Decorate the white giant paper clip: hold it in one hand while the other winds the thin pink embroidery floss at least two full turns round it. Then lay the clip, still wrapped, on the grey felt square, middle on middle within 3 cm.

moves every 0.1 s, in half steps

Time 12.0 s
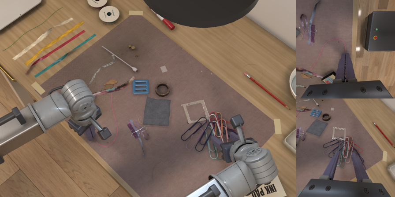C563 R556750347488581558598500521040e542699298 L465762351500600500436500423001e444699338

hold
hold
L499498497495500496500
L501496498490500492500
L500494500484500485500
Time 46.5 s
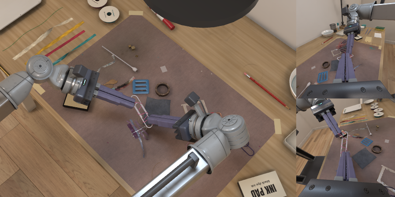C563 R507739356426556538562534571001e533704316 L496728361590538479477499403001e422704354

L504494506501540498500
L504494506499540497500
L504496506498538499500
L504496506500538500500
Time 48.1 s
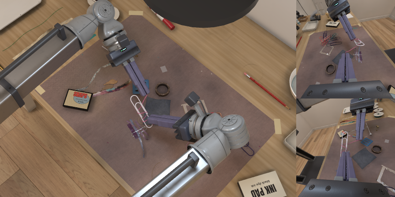C563 R507740356426556538562534571001e533704316 L502743375547561436420499440001e457704397

L435550485525482518500
L426540469521478517500
L426522454511476511500
L431504441503478503500
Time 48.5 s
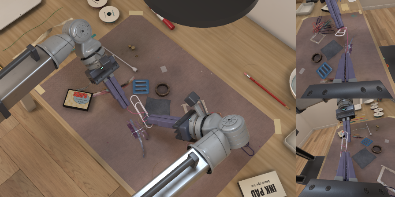C563 R507739356426556538562534571001e533704316 L488749368550572451430500428001e443704382

L443484432494480493500
L455468429489484485500
L473452431483488478500
L489444440480492475500
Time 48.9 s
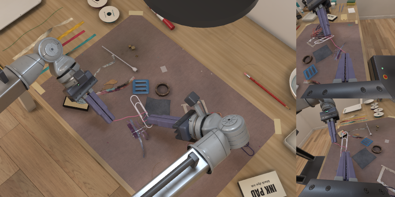C563 R507739356426556538562534571001e533704316 L480744356560564452438500422001e427704367

L502448456483496478500
L508460469487498484500
L507474483491500490500
hold
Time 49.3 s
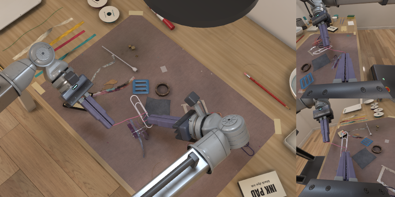C563 R507739356426556538562534571001e533704316 L481736349568551447439499421001e423704362

hold
hold
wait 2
L495498496
L492498493
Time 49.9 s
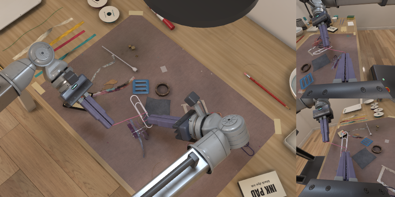C563 R507739356426556538562534571001e533704316 L481736349568551447439499421001e423704362

L488496491
L487496490
L486496492
L488496493
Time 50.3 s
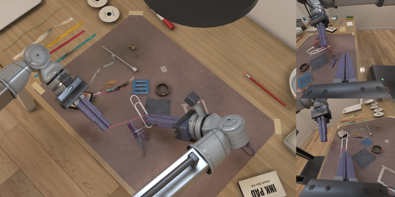C563 R506739356426556538562534571001e533704316 L478736347568551447439499421001e420704361

L493498495500500500500
hold
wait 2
L497496497
L493496495
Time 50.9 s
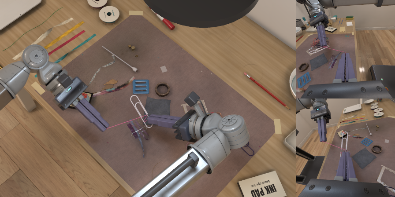C563 R507739356426556538562534571001e533704316 L478736347568550447439499421001e419704360

L490496494
L491498494
L493498495
hold
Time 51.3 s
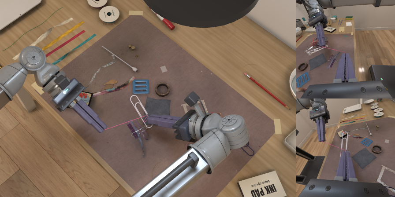C563 R506739356426556538562534571001e533704316 L476736346568550447439499421001e418704359

L498496499501500498500
hold
hold
L494498498
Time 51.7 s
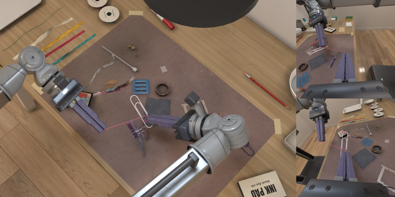C563 R506739356426556538562534571001e533704316 L476736346569550447439500421001e418704359

L490498494
L486496492
L486498492
L487508501502500505500
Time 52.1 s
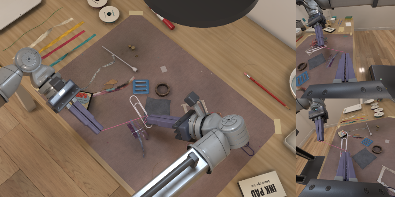C563 R506739356426556537562534571001e533704316 L474736345569550448439500421001e416704358

L487522512506500511500
L489540528512502518500
L491552539518504524500
L500558549521504528500
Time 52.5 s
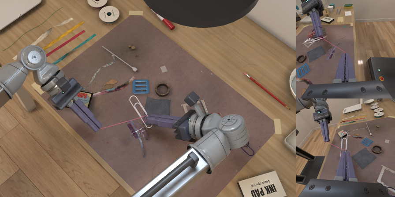C563 R506739356426556538562534571001e533704316 L472744351560564452438499421001e418704360

L509560559525506529500
L524556570525510529500
L540550578523512528500
L557536580519514523500
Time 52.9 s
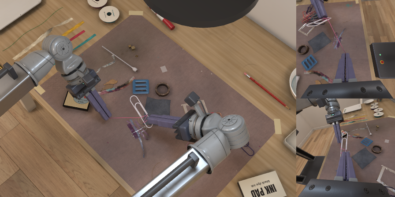C563 R507739356426556538562534571001e533704316 L478755365543581460433500426001e432704369

L569522576512516513500
L580502570504516501500
L588486560494516493500
L590470544484518485500
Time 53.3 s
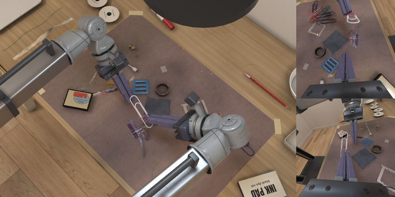C563 R507739356426556538562534571001e533704316 L495755378538581456425499434001e452704385

L585456529478516480500
L578444515473514476500
L566438502471510476500
L555432487469508475500
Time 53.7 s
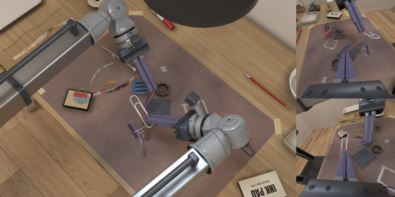C563 R507740356426556538562534571001e533704316 L510745381545565438419500441001e464704400

L544428476468506477500
L529424470468502477500
L514422465468500477500
L493422457470496478500
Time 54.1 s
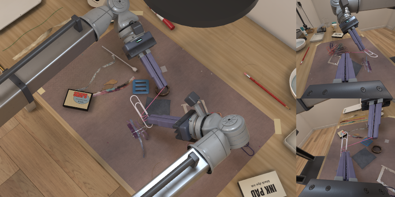C563 R507739356426556538562534571001e533704316 L515731375552542426418500443001e466704403

L473426449472492478500
L454438443477486482500
L438456444485484488500
L431478447493480495500
